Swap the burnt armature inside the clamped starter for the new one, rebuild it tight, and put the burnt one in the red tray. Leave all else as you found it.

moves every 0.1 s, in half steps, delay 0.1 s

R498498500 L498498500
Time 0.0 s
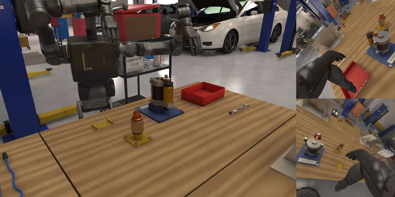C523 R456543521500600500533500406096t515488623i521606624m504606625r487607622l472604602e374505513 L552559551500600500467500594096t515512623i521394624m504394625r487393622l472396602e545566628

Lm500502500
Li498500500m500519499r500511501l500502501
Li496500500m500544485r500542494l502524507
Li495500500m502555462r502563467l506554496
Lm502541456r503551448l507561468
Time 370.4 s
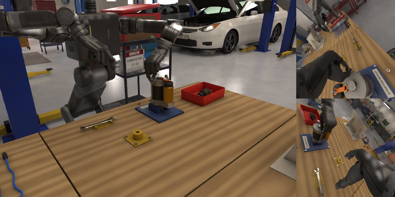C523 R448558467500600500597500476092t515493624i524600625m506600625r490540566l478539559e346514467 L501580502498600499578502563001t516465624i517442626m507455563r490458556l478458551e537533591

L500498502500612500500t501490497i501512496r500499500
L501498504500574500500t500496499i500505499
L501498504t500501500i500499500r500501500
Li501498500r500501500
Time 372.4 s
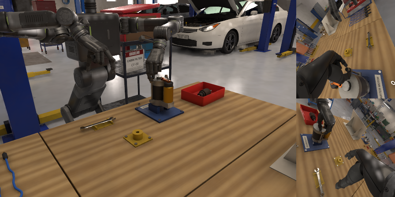C523 R448559467500600500597500476092t515493624i524600625m506600625r490540566l478539559e346514467 L501580502500600498538502593011t515471624i516434625m506456573r490460566l479460559e539526598

L500498502498414500500
L500496500498408500500
L500496500498398500500
L500498500500392500500e467498416
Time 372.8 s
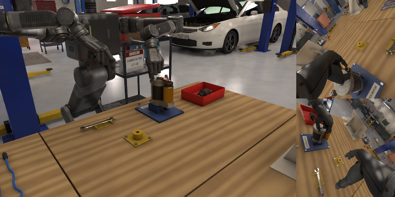C523 R448558467500600500597500476092t515493624i524600625m506600625r490540566l478539559e346514467 L500580503501600498472502596010t515471624i516434625m506457574r490460566l478461560e538526593

L500498500500386500500
L502498502500384500500e443500398
L499500504502384500500e440476405
L499500504504384499500e429442410
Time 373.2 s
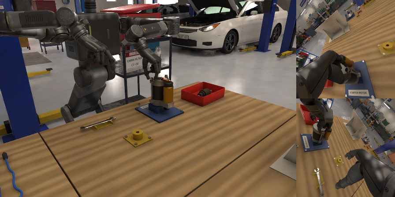C523 R448559467500600500597500476092t515493624i524600625m506600625r490540566l478539559e346513467 L500580502501600498412502547010t515471624i516434625m506457574r490460566l478461560e529527575

L499498504504382499500e422430417
L502494502500382498500e430462432
L502498502500384500500t500496500i500503500e444504447
L501498504500384500500e449508453
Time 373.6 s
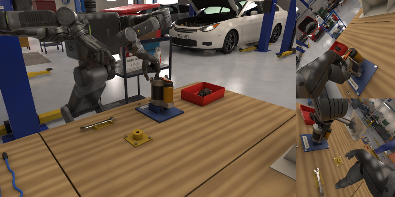C523 R448558467500600500597500476092t515493624i524600625m506600625r490540566l478539559e346513467 L500580502502600500406502465010t515471624i516434625m506457574r490460566l478461560e515516559

L499496504500410500500t500496500i500504500e459494467
L500496502500456500500t500496500i500504500
Lt500496500i500504500
Lt500496500i500504500
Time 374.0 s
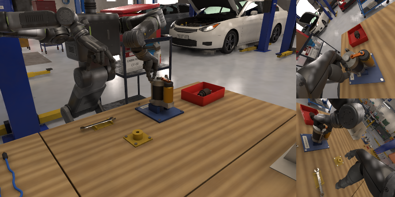C523 R448558467500600500597500476092t515493624i524600625m506600625r490540566l478539559e346514467 L501580502502600502444502417004t515467624i516438625m506457574r490460566l478461560e507517553

L499498504500526500500t500498499i500502499e507504505
L499500504500570500500t500493498i501506498m500500498r500500498l500499499e527508520
L499500504500602500500t501487496i502512496m500500497r500500497l501500497
L501498504498614500500t500486495i502513495m500500497l501499497e541460545
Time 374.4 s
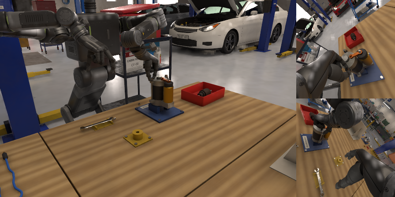C523 R448558467500600500597500476092t515493624i524600625m506600625r490540566l478539559e346513467 L500580502502600502428503431002t516465624i516440625m506456574r490460566l478461559e510517554

L501498504500614500500t501486495m500500497r500500497
L501498504500614500500m500500497r500500497l501499497
L502498502500616500500i502512496m500500497
L502498502500614500500m500500497r500500497l500500498
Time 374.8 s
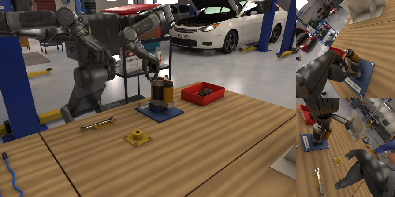C523 R448558467500600500597500476092t515493624i524600625m506600625r490540566l478539559e346514467 L500580502502600500400502507001t515464624i516441625m506456570r490460562l479460556e519511565

L501498504500614500500m500500497r500499497l500500498e557494590
L502498502500614502500
L502498502500610502500m500500497r500499498l500499498e544506590
L502498502498600502500
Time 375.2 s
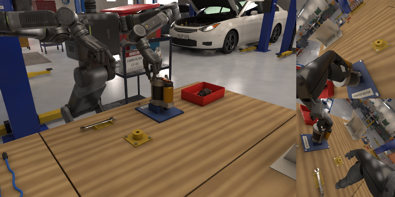C523 R448558467500600500597500476092t515493624i524600625m506600625r490540566l478539559e346513467 L500580502502600499439502579001t515464624i516441625m507456566r490459558l479460553e531509583

L502498502500592502500
L502498502500580502500m500499498r500499499l500499499e511500534
L502498502498570502500
L502498502498564502500
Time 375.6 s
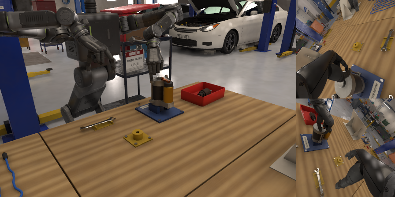C523 R448558467500600500597500476092t515493624i524600625m506600625r490540566l478539559e346514467 L500580503500600499501501600001t515464624i516441625m507456564r490459557l478459552e536510595

L502498500500564500500r499499499
L502498500500568500500e511576498
L502498500500572500500e507600491
L502498500498576502500e496604473
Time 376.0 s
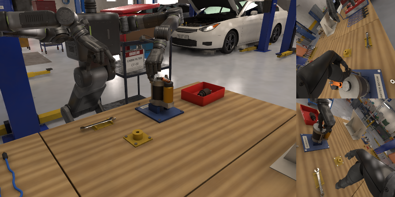C523 R448558467500600500597500476092t515493624i524600625m506600625r490540566l478539559e346514467 L500580502500600499547501588001t515464624i516441625m507455563r490458556l478458551e538518596

L502498500500592500500e480588446
L502498502500606500500
L500498502500616500500
L500498502500606500500t500491497i501509497
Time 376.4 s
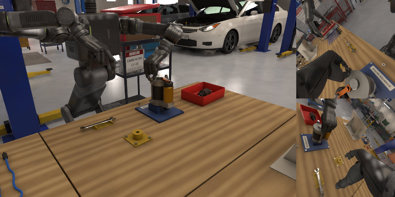C523 R448558467500600500597500476092t515493624i524600625m506600625r490540566l478539559e346514467 L501580502498600499591502542001t516464624i516441625m507455563r490458556l478458551e535536586

L500498502500564500500t500497499i500503499
Lt500501500i500499500
L499498504500504498500t500501500i500498500
L501498504501490496500t500501500i500498500
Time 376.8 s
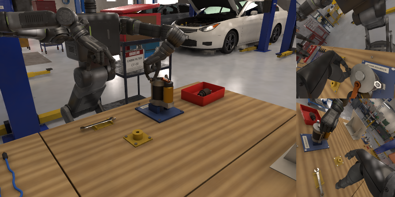C523 R448559467500600500597500476092t515493624i524600625m506600625r490540566l478539559e346514467 L500580502496600500600504495003t516466624i516441625m507455563r490458556l478458551e528537573

L502498502500450498500t500502500i500497500e527496545
L502498502500408498500t500503500
L501498506500388500500m500500501
L499498506498388500500t499502500i499499500m500500502r500502503l500500503e539470589
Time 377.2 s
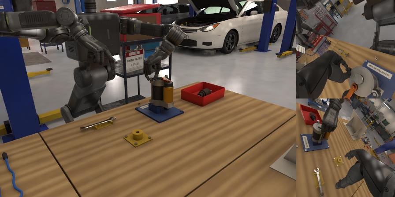C523 R448558467500600500597500476092t515493624i524600625m506600625r490540566l478539559e346514467 L501580502498600500598502518006t516468624i516438625m507455563r490458556l478458551e533536582

L499496504498400502500t499502500i499499500m500501507r500502506l501502505
L498496502498414502500m500501504r500502505l500501503e515450545
L498498502500422500500i500499500m500501507l501502504
L498498502500424500500m500500505r500500502l501501504e504476515
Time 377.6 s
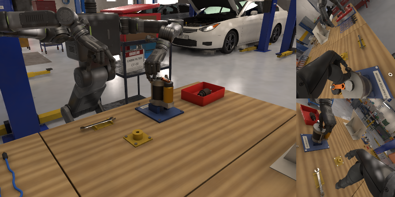C523 R448558467500600500597500476092t515493624i524600625m506600625r490540566l478539559e346514467 L501580502499600499554502584010t515471624i515436625m507456568r490460561l478460555e539529596

L497500504500424500500m499500505l501501503e500500500
L499498504500420500500r500500502l500500502
L500496502498412500500m500500502r500500502
L500496500498408500500m500500501r500500502
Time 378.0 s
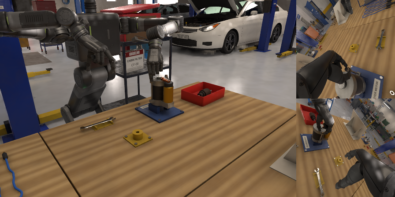C523 R448559467500600500597500476092t515493624i524600625m506600625r490540566l478539559e346514467 L500580503500600499501501600010t515471624i515435625m506457573r490460563l479461559e539526597

L500498500498398500500r500500502
L500498500500390500500e463498411
L500498500500384500500
L500498500502384498500e445498400
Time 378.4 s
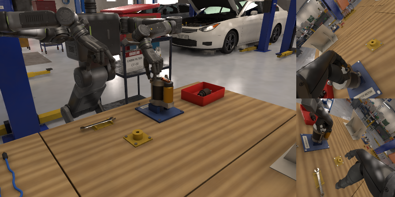C523 R448558467500600500597500476092t515493624i524600625m506600625r490540566l478539559e346514467 L500580502501600498435502576010t515471624i515435625m506457574r490460566l478461559e534526584

L499500504502384498500e434470403
L499500504502384498500e427438411
Re500492502 L501496504502382500500e423430423
L502496502500382500500t500499500
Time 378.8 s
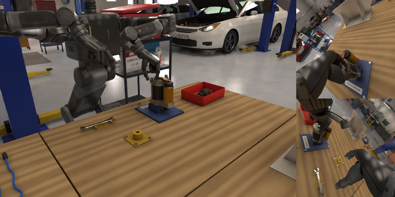C523 R448558467500600500597500476092t515493624i524600625m506600625r490540566l478539559e346513467 L500580502502600500400502503010t515471624i515435625m506457574r490460566l478461559e521521565

L502496502500384500500t500495500i500504500e446514447
L500496502500386500500e446498455
L499498504500418500500t500496500i500504500e460488469
L500498502500464500500t500496500i500504500
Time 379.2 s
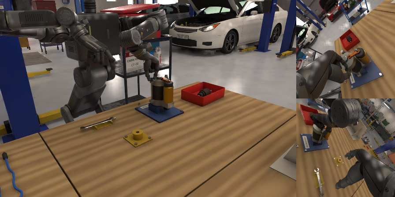C523 R448558467500600500597500476092t515493624i524600625m506600625r490540566l478539559e346512467 L501580502501600502432502427005t515468624i515438625m506457574r490460566l478461559e509518554

Lt500496500i501504500
L499496504500500500500t500500499i500501500
Lt501495498i501506498m500500499r500500499
L500498502500502500500t501489496i502510496m500500497r500500497l501500497
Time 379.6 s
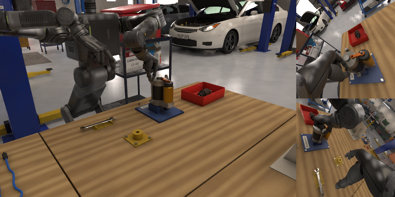C523 R448558467500600500597500476092t515493624i524600625m506600625r490540566l478539559e346513467 L500580502501600502445502417003t515466625i516440626m506457574r490460566l478461559e507517552

L499500504500534500500t501486495i502513495e513504510
L499500504500578500500m500500497r500500497e532508525
L502498502498606500500t501487496m500500497r500500497l501500498e541482537
L502496502498616500500m500500497l501500498e541454547
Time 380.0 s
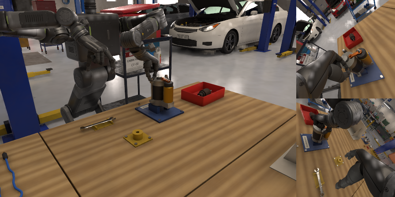C523 R448559467500600500597500476092t515493624i524600625m506600625r490540566l478539559e346513467 L500580502502600502425503434001t515464623i516441625m506456571r490460563l479461557e510518555

L501498504500614500500m500500497r500500497l500500498
L499498504502614500500t502487496m500500497r500499497l500500498
L502498502500614500500
L501498504500614502500m500500497r500499498l500499498
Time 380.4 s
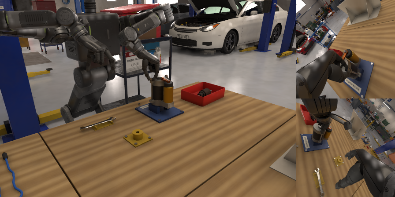C523 R448558467500600500597500476092t515493624i524600625m506600625r490540566l478539559e346513467 L500580502502600500401502512001t515465624i516442625m506456567r490460560l479460554e520510566

L501498504500616500500
L502498502500614500500i502511496m500500497r500499498l500499498e548502591
L502498502500606502500
L501498504500596502500e528506567
